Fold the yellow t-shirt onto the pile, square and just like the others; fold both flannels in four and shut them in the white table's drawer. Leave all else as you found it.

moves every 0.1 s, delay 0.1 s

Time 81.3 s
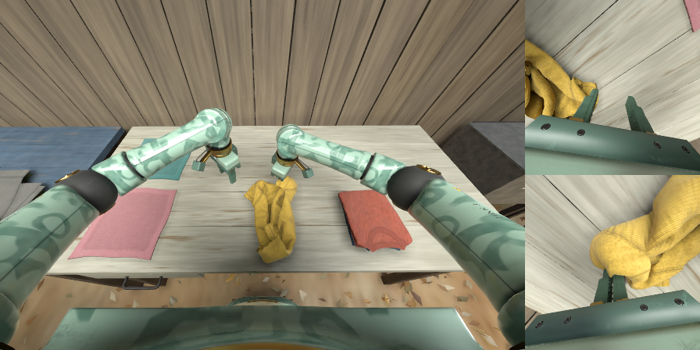C552 R520630350500599515452513413004e577569298 L469618341500600502429499570050e414569294 E500552

R505498498499485497500 L504503500500487499500
R505498498500485498500 L504503499500488499500
R505498498500484498500 L504504499500488499500
R506499499500484498500 L504503500501487500500
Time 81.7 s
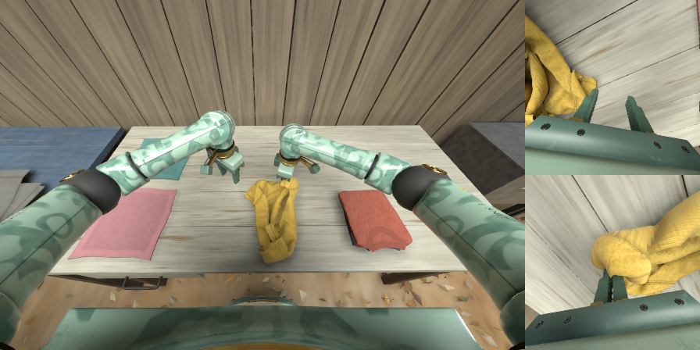C552 R523629349500599514473513405004e579568297 L471619342500600501417499555050e416569295 E500552

R506499500500484498500 L504503500501487500500
R505499499500485498500 L504503500500487499500
R505499499500485498500 L504504499500487499500
R506500500500484498500 L504504499500487500500
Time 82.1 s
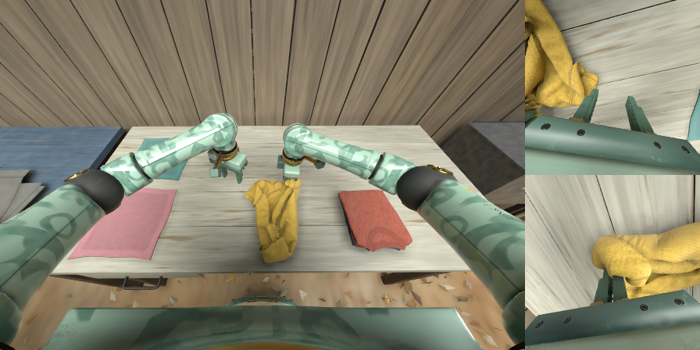C552 R525629349500599513493513401004e580568297 L472621342500600502408499540050e416569295 E500552

R506500500501484498500 L504503499500487500500
R506500500501485498500 L504503500500487499500
R506500499500485497500 L503503500500487499500
R506500499500485497500 L503503500500487499500
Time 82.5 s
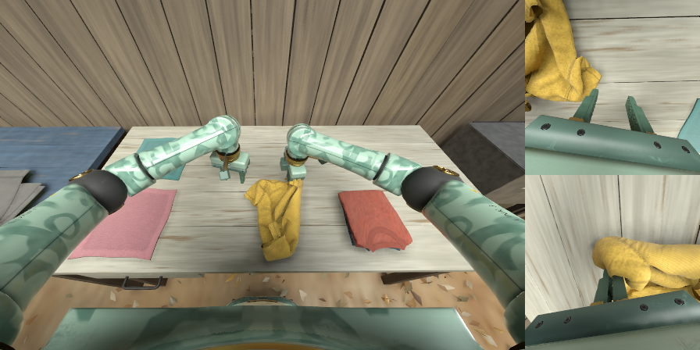C552 R528629349500599514519513403004e583568296 L474623342500600502402500519050e418570295 E500552

R507500500500484498500 L504503500501487500500
R507500500500484498500 L504503500501487500500
R506500500501485498500 L504503500500487499500
R506500500501485498500 L504504500500487499497
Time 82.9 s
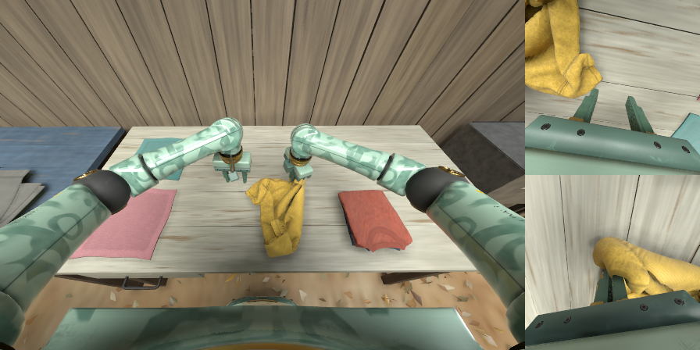C552 R530630350500599514541513410004e585568296 L476624342500600502400500499050e420570295 E500552

R506501500500484498500 L504504500500487499497
R507501500500484498500 L504503500500487500500
R507501500500485498500 L504503500500487500500
R507501500500485498500 L504503500500486499500
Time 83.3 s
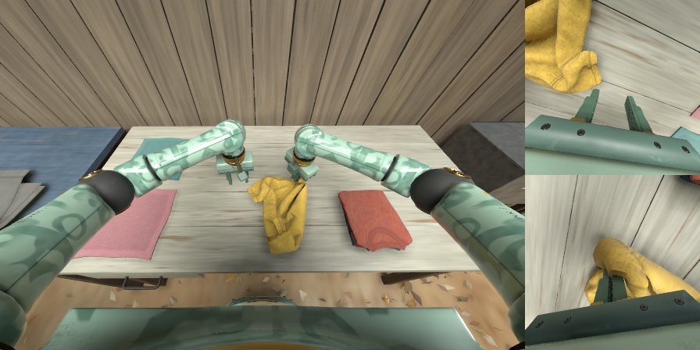C552 R533630350500599514561511422004e587568295 L478626342499600502402500480047e422570296 E500552

R507501500500485497500 L504503500500486499500
R507501500501485497500 L504503500500487499500
R507501501501484498500 L504503500501487500500
R508501501500484498500 L504503500501486500497
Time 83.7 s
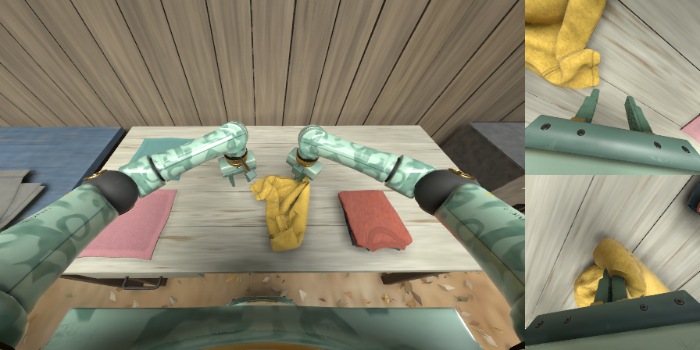C552 R536631350500599514576509436004e588567294 L479627342500600502407501463047e423571296 E500552

R508501501500484498500 L504503500500486499500
R507502501500485498500 L504503500500486499500
R507502500501485498500 L504503501500486499500
R507502500501485498500 L504504501500486499500
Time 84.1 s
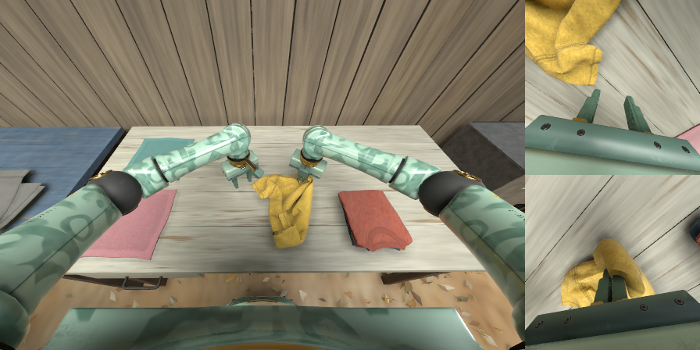C552 R539632350500599514590506457003e591568293 L481629343500600502419501442044e425571296 E500552

R508503501500484498500 L504504500500486500500
R507503501500485498500 L503503500500487500500
R504501500500491498500 L502501500500492500500
hold
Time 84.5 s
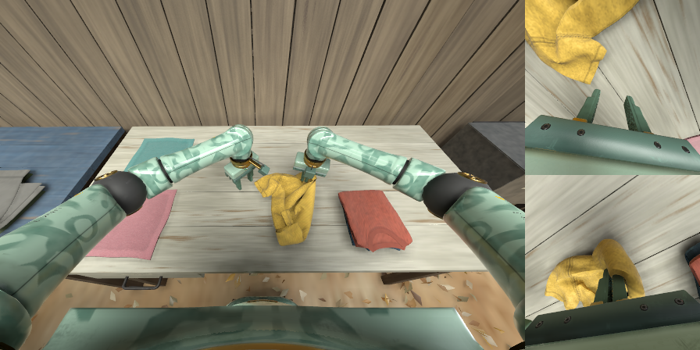C552 R542633351500599514597503475003e592568292 L482631343500600501430501428044e427572296 E500552

hold
hold
hold
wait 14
Le496489505
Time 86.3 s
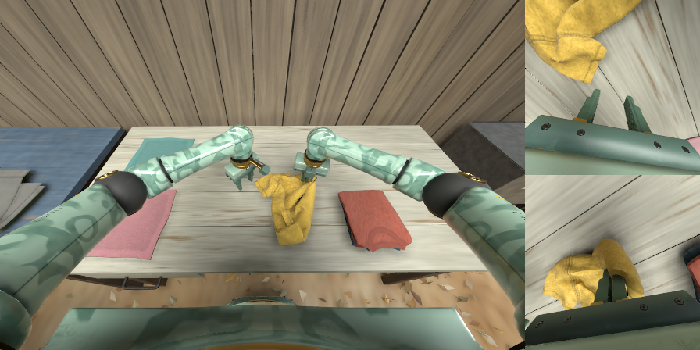C552 R542633351500599513597503475003e592568292 L482631343500600501430501428044e427572296 E500552

L500500499e493477511
L500500499e494470513
Le496469513
L500500499500501499500e499469512
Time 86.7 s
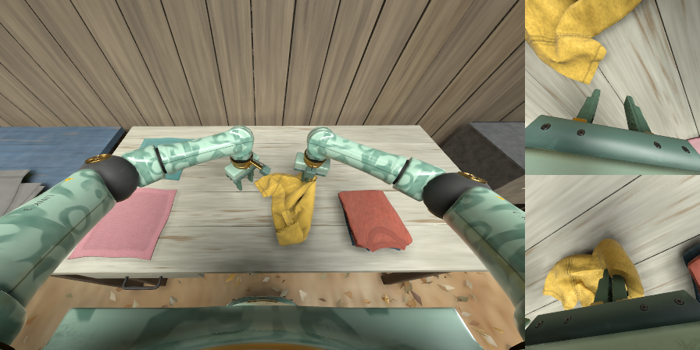C552 R542633351500599513597503475003e592568292 L483631343499600502431501428044e425564300 E500552

L500500498e502469511
L499499498499500500500e506469510
L499500498e509470509
Le511471507
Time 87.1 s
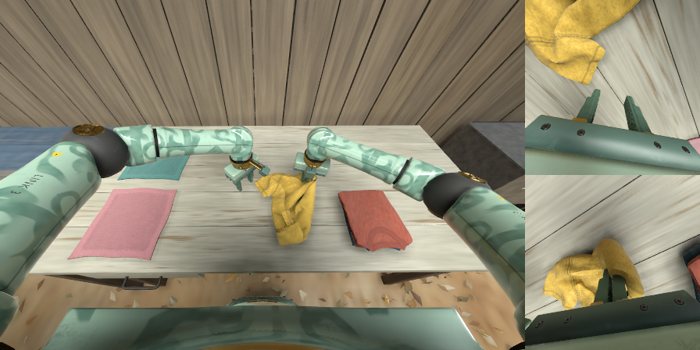C552 R542633351500599513597503475003e592568292 L482631343500600502431501428044e427547305 E500552

L500499499e513471506
L501500501499501500500e517475505
L514505512499505500500e528496503
L529509525500509500500
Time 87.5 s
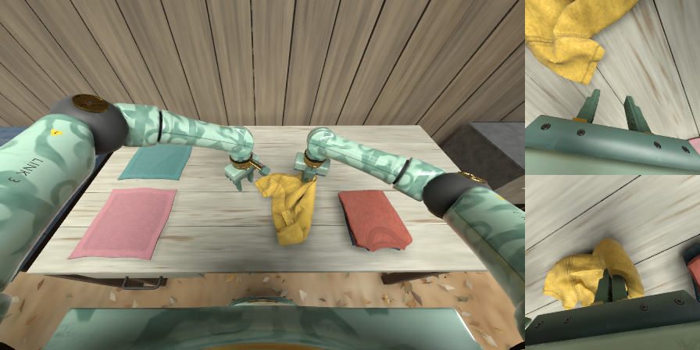C552 R542633351500599514597503476003e592568293 L483631344500600502430501429044e432539307 E500552

L534512528500510501500
L530512524500509501500
L522512517501507500500
L514512511501505500500
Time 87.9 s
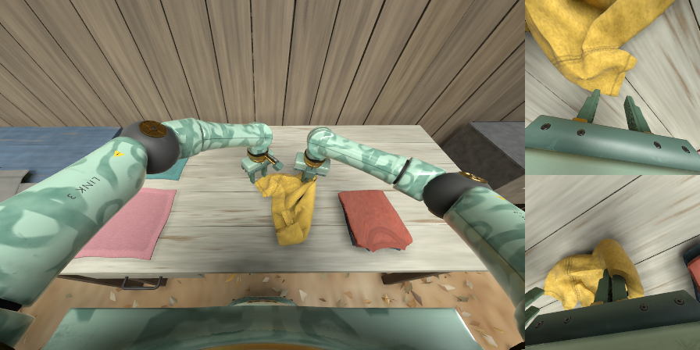C552 R542633351500599513597503475003e592568292 L497636355500600501420501440044e454551304 E500552

L507513505
L503513501
L500513500
L498514498500500500500
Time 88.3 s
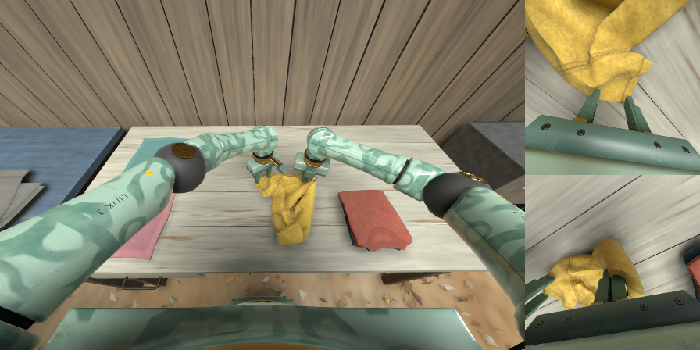C552 R542633351500599513597503475003e592568292 L499642357500600502419501442044e463558300 E500552

L495518493498500501500e520514486
L496514495499500501497e523514484
L500501501500500500500
L500499501
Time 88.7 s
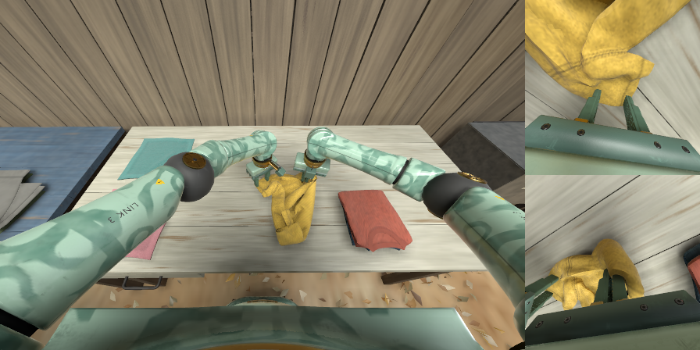C552 R542633351500599513597503475003e592568293 L498644356500600501419500442041e465560298 E500552

hold
hold
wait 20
L500501499
L500503499
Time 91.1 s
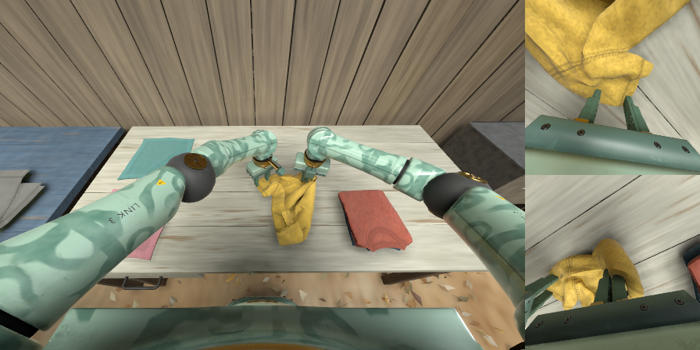C552 R542633351500599513597503475003e592568292 L498644356499600501419500442041e466560298 E500552

L500504498
L500505498
hold
hold
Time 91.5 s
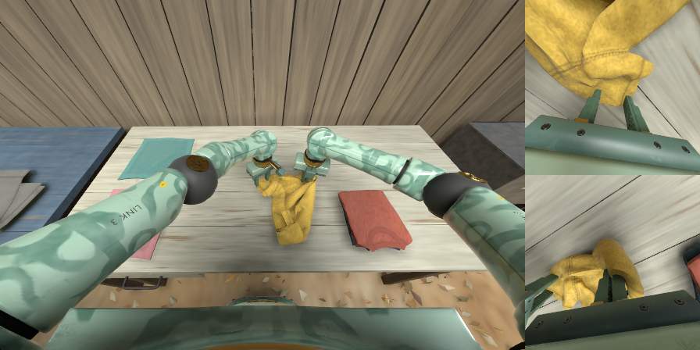C552 R542633351500599514597503475003e592568293 L498645357499600501419500442041e468561297 E500552

hold
hold
L500505497500500500490
L500505496500500500490
L500505496500500500491
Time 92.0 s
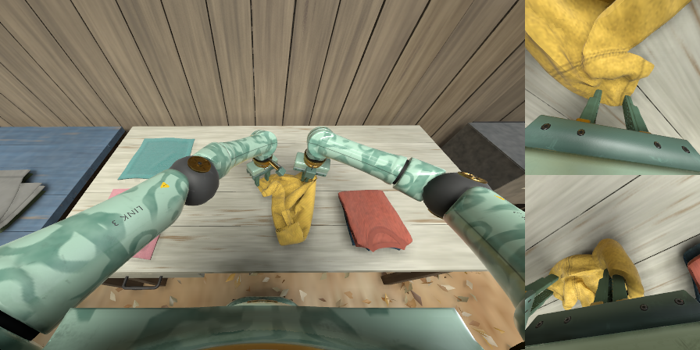C552 R542633351500599514597503476003e592568293 L498644356499600501419500442031e465560298 E500552

L501505496499500500490
L501505496499500500492
L501505495500500499490
L501505496500500499493
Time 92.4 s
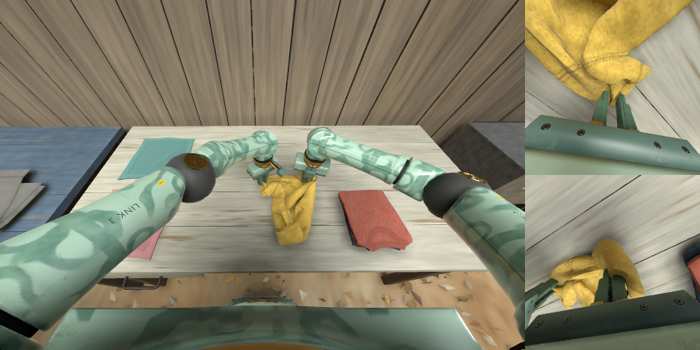C552 R542633351500599514597503475003e592568293 L499644356499600501419500442012e464559299 E500552

L501505496499500500494
L502505496
L502505495
hold
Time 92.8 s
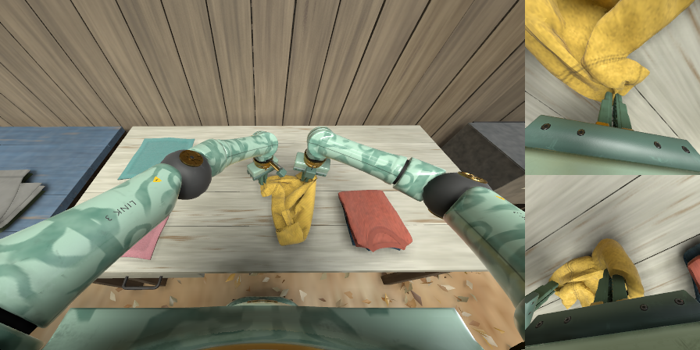C552 R542633351500599514597503476003e592568293 L499644355499600501419500441004e464559299 E500552

hold
hold
hold
L496497496500504500500
L491489494500508500500
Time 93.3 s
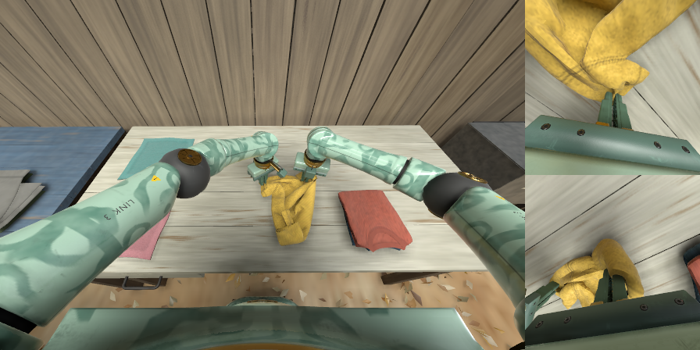C552 R542633351500599514597503475003e592568293 L499644355499600501419500442004e461558301 E500552

L487482495500510499500
L488479495499511499500
L489478495499511500500
L490481495499509500500e483479506
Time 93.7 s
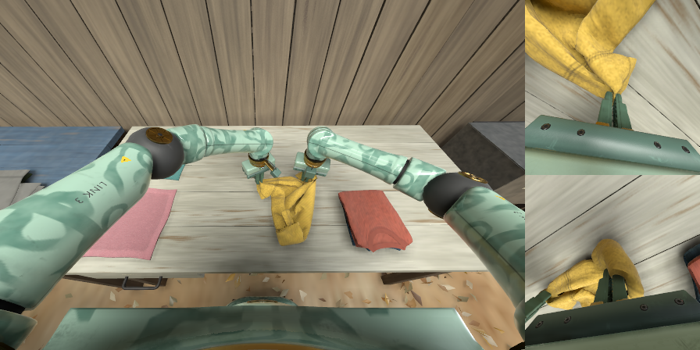C552 R542633351500599514597503476003e592568292 L494637352500600501411501455004e448548306 E500552

L493488497500505500500e490486504
L497495499500502500500
hold
hold
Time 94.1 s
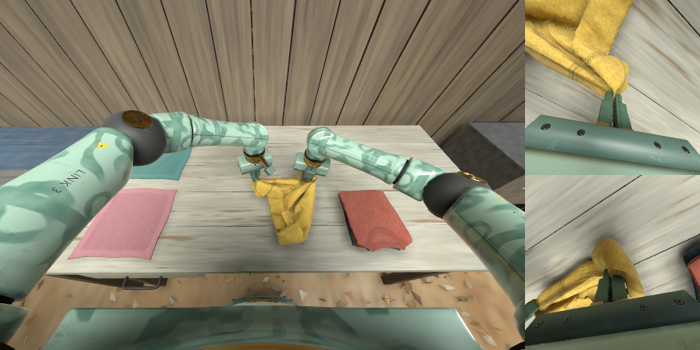C552 R542633351500599513597503475003e592568292 L492633352500600501408501461004e445545307 E500552

L500500499
hold
R498492498 L495493497500502501500
R494480494 L487481492501506501500
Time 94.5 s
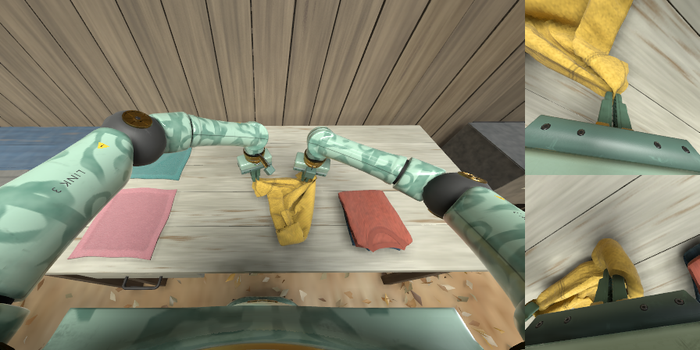C552 R542632350500599513597503476003e592567292 L491632351500600501408500462004e444544307 E500552

R491471491 L481471489502509500500
R490468490 L480467487502510500500
R491468491 L481467488503509500500
R492468491 L483467489503508500500
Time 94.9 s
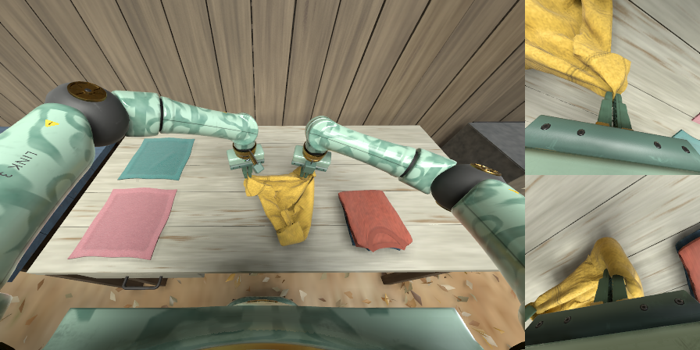C552 R538619347500599514597503475003e594562294 L484619347500600506403501475004e431531307 E500552

R493468490 L484467489503508501500
R493467490 L485467489503507501500e480469493
R494467491 L486467489503506501500e480470491
R494467491 L487466490504505501500
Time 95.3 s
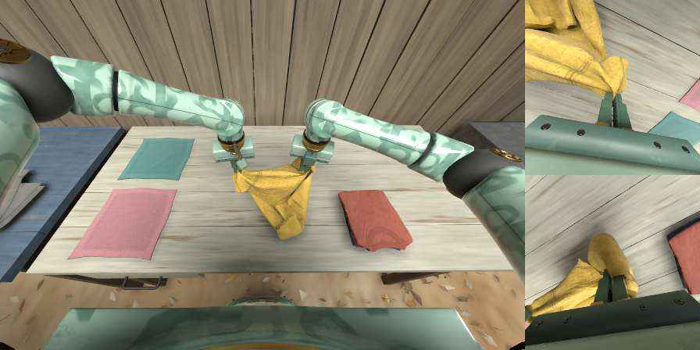C552 R535605343500599514597503475003e595554297 L477605342500599511401501485004e421518304 E500552

R494466491501499499500 L488465491505505501500
R495466491503498499500 L488466491505505501500
R495465491505498499500 L489465492505505501500
R495465491505497500500 L490465492506504501500
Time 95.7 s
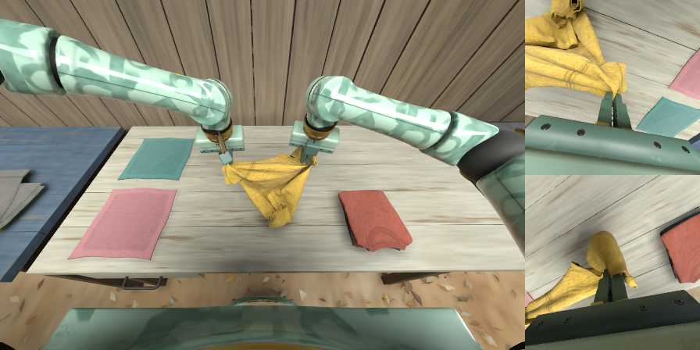C552 R533592340500598517597504477003e596547298 L473592339500598518400501491004e415510300 E500552

R496464492506497499500 L490464492506503501500
R496464492507497499500 L491464492506503501500
R497464492508497499500 L492464493507503502500
R497464492508497499500 L493464493508502501500
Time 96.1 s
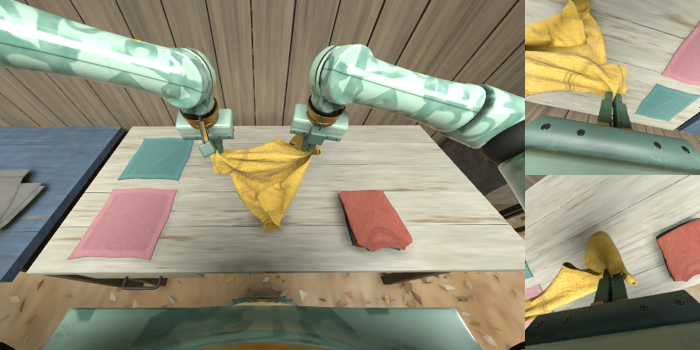C552 R530575336500596529598505482003e598535299 L469575335500596529400500497004e406499292 E500552

R498471494506497499500 L496471494506502501500
R499486497 L498486497503501501500
hold
hold
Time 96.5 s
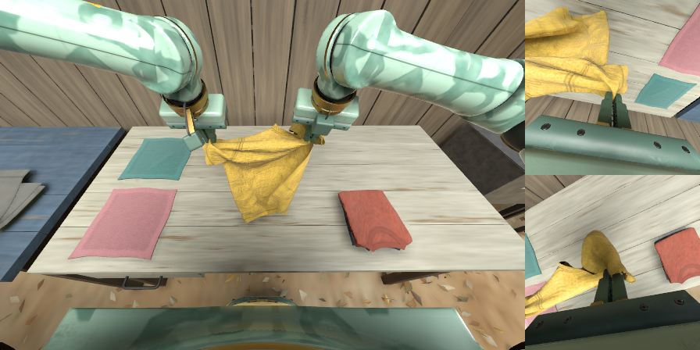C552 R530567335500594534599505485003e598530299 L467567334499594534400500499004e404494288 E500552

hold
hold
hold
hold
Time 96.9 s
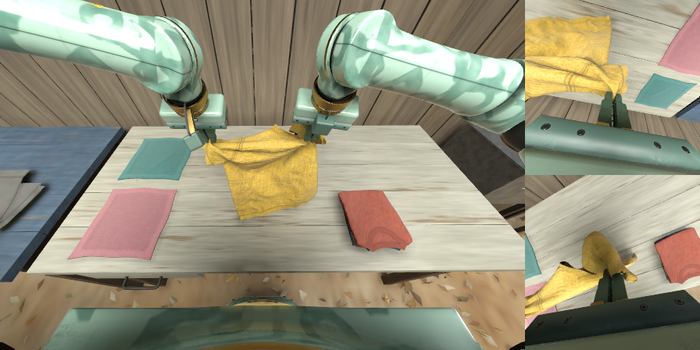C552 R530567335500594534599505485003e598530299 L467568334499594534400500499004e404494288 E500552

hold
hold
hold
hold
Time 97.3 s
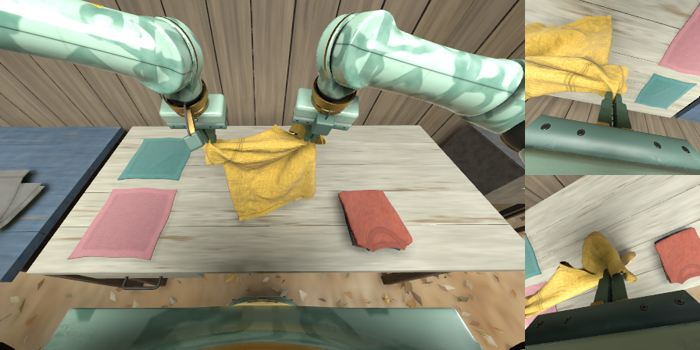C552 R530567335500594534599505485003e598530299 L467568334499594534400500499004e404494288 E500552

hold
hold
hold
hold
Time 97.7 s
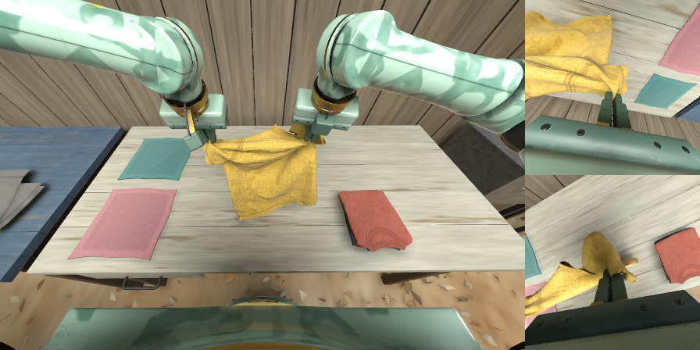C552 R530567335500594534599505485003e598530299 L467568334499594534400500499004e404494288 E500552

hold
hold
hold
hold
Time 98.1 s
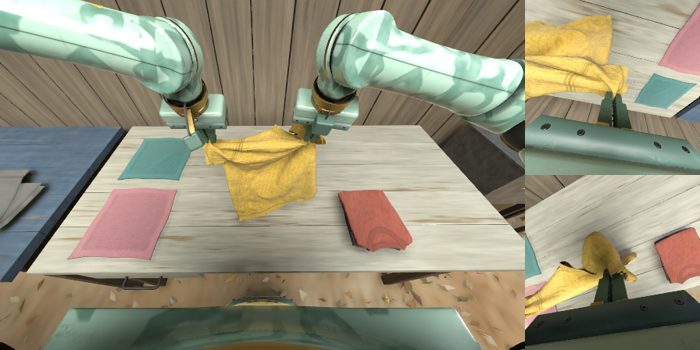C552 R530567335500594534599505485003e598530299 L467568334499594534400500499004e404494288 E500552

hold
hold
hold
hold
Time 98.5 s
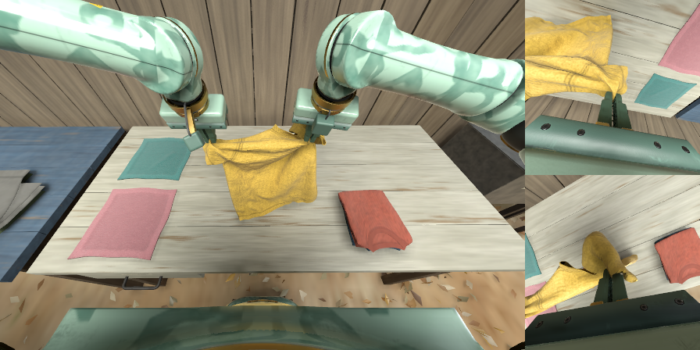C552 R530567335500594534599505485003e598530299 L467568334499594534400500499004e404494288 E500552

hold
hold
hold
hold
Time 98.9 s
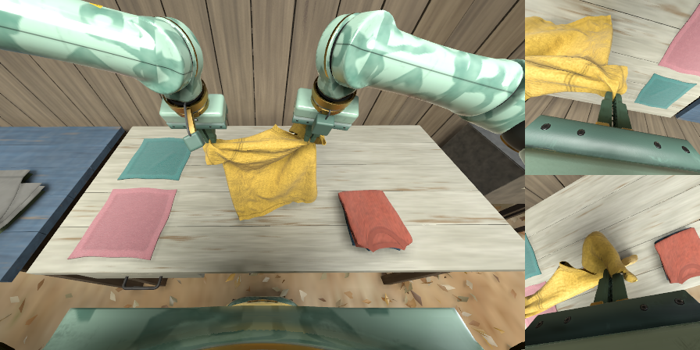C552 R530567335500594534599505485003e598530299 L467568334499594534400500499004e404494288 E500552

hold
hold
R494493490499500500500 L493492490498500500500
R488486481497500500500 L487486481496500500500
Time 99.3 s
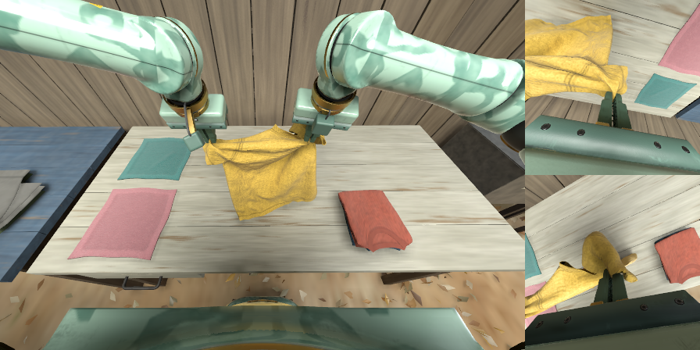C552 R529567333500594533599506484003e597529298 L466567332499594533400500499004e403494287 E500552

R484484476496500499500 L483485477496500500500
R485488476495500499500 L484488477496500500500
R486492478495500500500 L485492479495500500500
R487494478495500500500 L486494479494500501500
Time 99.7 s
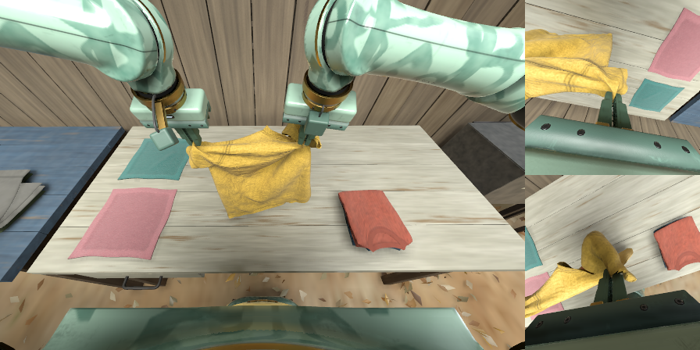C552 R523562325501596528599504484003e594522300 L461562324500596528400500499004e398492282 E500552

R487496477495499500500 L486496478494500501500
R487498477494499500500 L487498477495500500500
R487501476494500500500 L487501476494499500500
R487504475493500500500e487497504 L487504475493499500500
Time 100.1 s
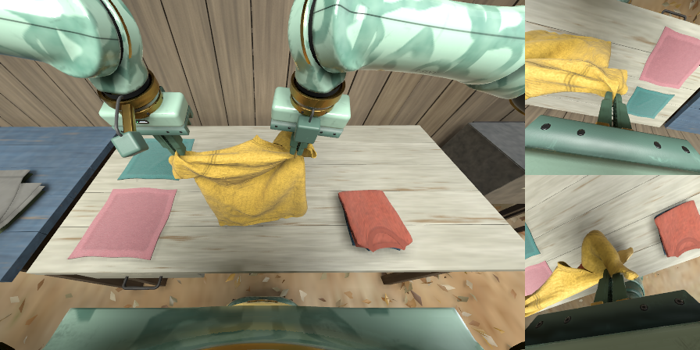C552 R517561314500598520599503484003e588516301 L454561313500598519400500498004e390491274 E500552

R488508474492500499500e488501505 L487508474492500501500
R488512475492500499500e488506506 L487512475492500501500
R490515479494500500500e491508505 L489515480493500500500
R491515486496500500500 L491516487495500500500
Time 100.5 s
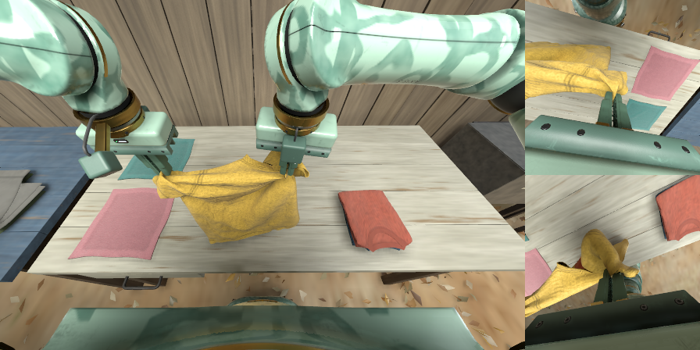C552 R512566304501600509599501483003e583518304 L449566303500600509400500498004e385495271 E500552

R494517495498499500500 L494518494
R495521501 L495520501
R496526507 L496525507501500500500
R496529511501500500500 L497529510
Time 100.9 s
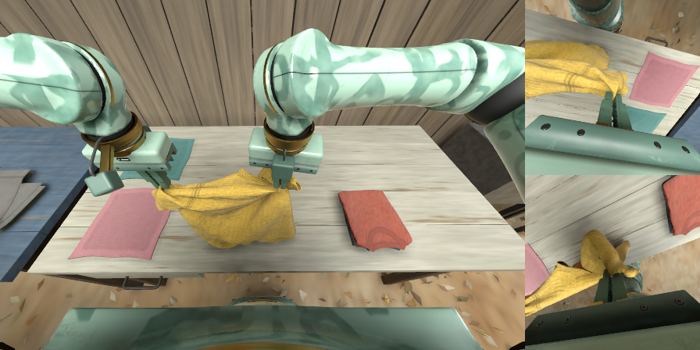C552 R509575304501600507599500484003e580525305 L446575303499600507400499498004e383500273 E500552

R496530513502500500500 L497530512501501500500
R497531514 L498531514502501500500
R498531515502500501500 L499531515
R499529516502500501500e501531498 L500529516502500499500e499527512
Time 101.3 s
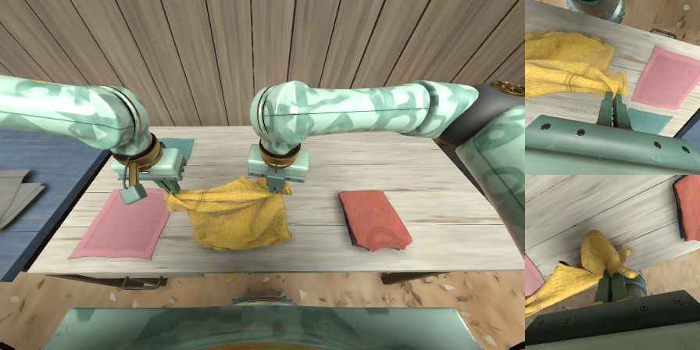C552 R508589310501600509599501484003e579536306 L445589309499600509400499499004e384508279 E500552

R500527516503500500500 L500526516502500499500e499526510
R499525517 L499525517503500500500e502521510
R499524518503500500500 L500524518503500500500e505516511
R500524520503500501500 L501523519503500500500
